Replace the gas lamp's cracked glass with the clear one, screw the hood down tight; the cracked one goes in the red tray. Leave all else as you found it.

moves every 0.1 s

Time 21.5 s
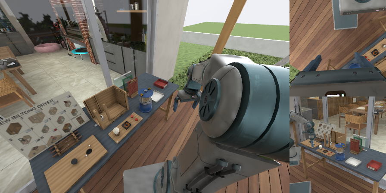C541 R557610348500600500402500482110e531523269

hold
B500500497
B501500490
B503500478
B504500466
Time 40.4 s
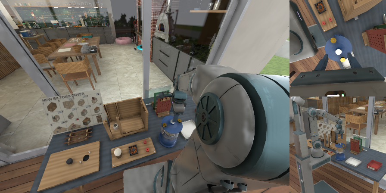C541 R541619342500600500512500599054e528523264

R484509494500553500500
R484510494500553501492
R484510495500553501500
R485509495500551500496
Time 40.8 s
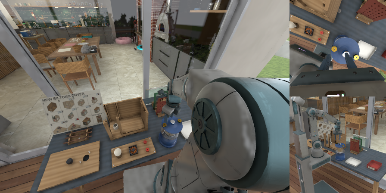C541 R534623340500600500576500565042e526523263

R488507495499542500500
R491505497500530500500
R495502499500516500500
R498501499500506500500
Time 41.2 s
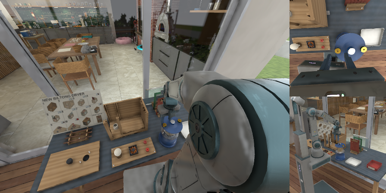C541 R531625339500600500594500533042e525523263

R500500500
R501500500
hold
hold
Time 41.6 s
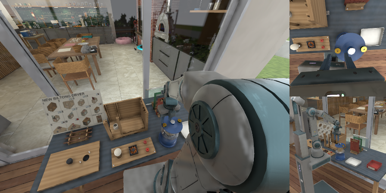C541 R531625339500600500594500533042e525523263

R500506500500505500497
R500514500500511500496
R501520501500514500500
R501523501500514500500
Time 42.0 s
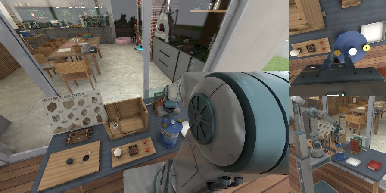C541 R531631339500600500598500519038e526523266

R500522500500509500500
R500519500
R500511500
hold
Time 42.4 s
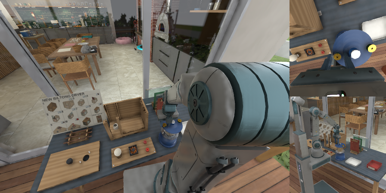C541 R531638339500600500599500513038e528523272

R500500500
R500500500500500500462
hold
hold
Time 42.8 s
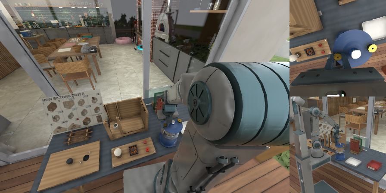C541 R531638339500600500599500513024e528523272

hold
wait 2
R501500501500477500500
R501500501501455500500
R501500500501442500500
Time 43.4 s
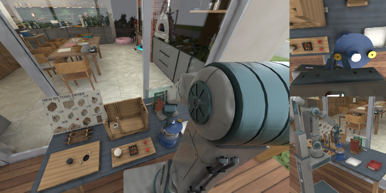C541 R531638339500600500591500541024e528523272

R500500500500441500500
R500500500500441500500
R500500500500442500500
R500500500501442500500
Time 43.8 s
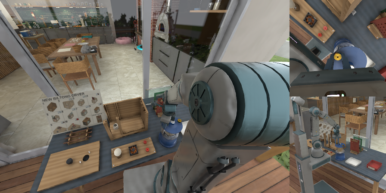C541 R531638339500600500531500595024e528523272

R500500500501442500500
R500500500501442500500
R500499500500442500500
R500499499501441500500
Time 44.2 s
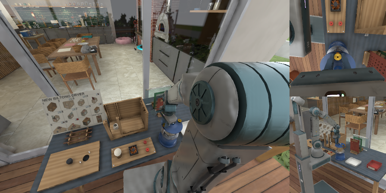C541 R531638339500600500452500588024e529523272

R500499499501441500500
R500500499500442499500
R501499500500442499500
R501500500500442500500
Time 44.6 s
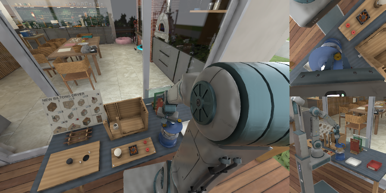C541 R531638339500600500403500525024e529523272

R501500499500441500500
R501500499500441500500
R501500499501442499500
R501500500501442499500
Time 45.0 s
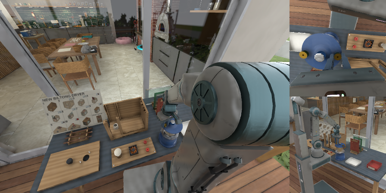C541 R531638339499600500416499446024e529523272

R501500500500442499500
R501500500500442499500
R502500500500441500500
R502500500501441500500
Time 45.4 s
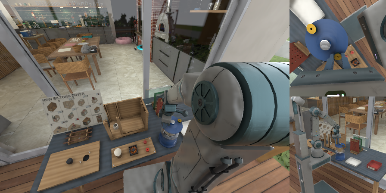C541 R531638339499600500482499402024e530523272

R502500500501442500500
R502500500501442499500
R502500501501442499500
R502500501501441499500
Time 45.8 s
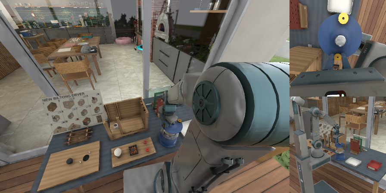C541 R531638339500600500560500420024e530523272

R501500501501443499500
R501500501501453500500
R501500501500466500512
R501500501500481500500
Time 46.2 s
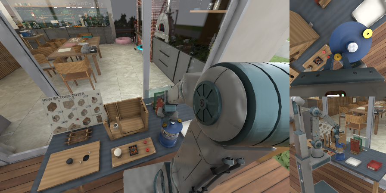C541 R531638339500600500596500474036e530523272

hold
hold
R500500500500504500500
R500500500500523500500
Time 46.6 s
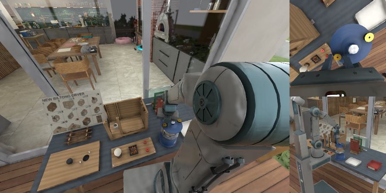C541 R531638339500600500598500478036e530523272

R500500500500544500500
R500499500500555500500
R500500500500558500500
R500500500500558500500
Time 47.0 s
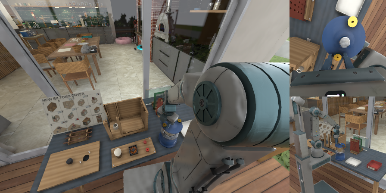C541 R531638339500600500561500421036e530523272

R500500500500558500500
R500500500499558500500
R500500500499559501500
R500500500500559501500
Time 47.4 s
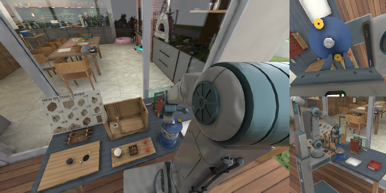C541 R531638339500600500484500401036e530523272

R501500500500558500500
R500500500499558500500
R500500501499558500500
R500500500500558500500
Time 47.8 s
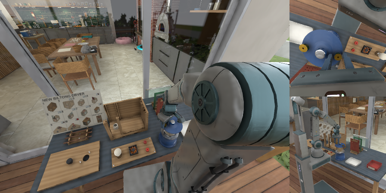C541 R531638339500600500417500445036e529523272

R500500500500558500500
R500500500500558500500
R500500500500558501500
R500500500500558501500
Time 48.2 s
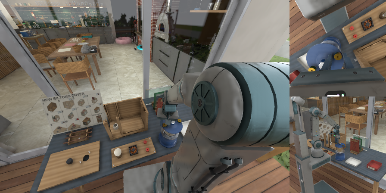C541 R531638339500600500403500523036e529523272

R500499500499559500500
R500500500499559500500
R500500500500558500500
R500500500500558500500
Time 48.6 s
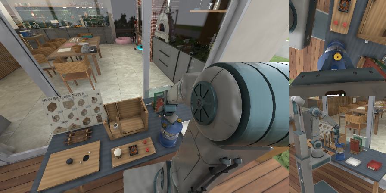C541 R531638339500600500451500587036e529523272

R500500500500558501500
R500500500500558501500
R500500500500558500500
R500500500500558500500
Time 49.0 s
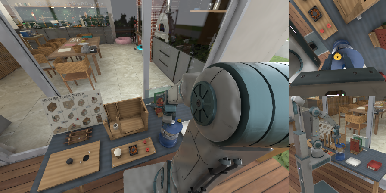C541 R531638339500600500530500596036e529523272

R500500500500558500500
R500499500500559500500
R500500500499557501500
R500500500500547501500
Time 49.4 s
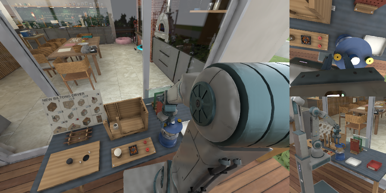C541 R531638339500600500590500544036e529523272

R501500500500534500500
R500500500500519500500
R500500500
hold
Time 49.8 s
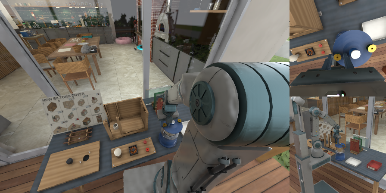C541 R531638339500600500599500513036e529523272

hold
R499500500
R499501500500500500465
hold
